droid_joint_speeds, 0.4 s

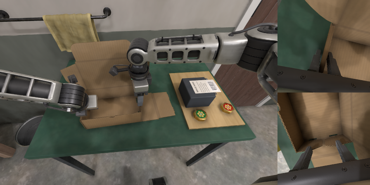R joints 83 23 -97 95 82 -81 -19, 434 -54 82, 2 1 -100, 100 4 2, 64. L joints 95 34 -128 115 -132 65 -80, 440 172 34, 43 14 -89, 6 -99 -13, 18. Torso joints 397. Base. Head -8 50. Camera 113 -11 487, 64 -9 -76, -14 -99 0

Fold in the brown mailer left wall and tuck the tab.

[0.00, 0.00, 0.00, 0.01, 0.00, 0.00, 0.01, 0.42, -0.02, 0.30, 0.05, 0.13, -0.16, -0.27, -0.14, 0.93, 0.001, 0.000, -0.001, -0.003, 0.00, 0.00]
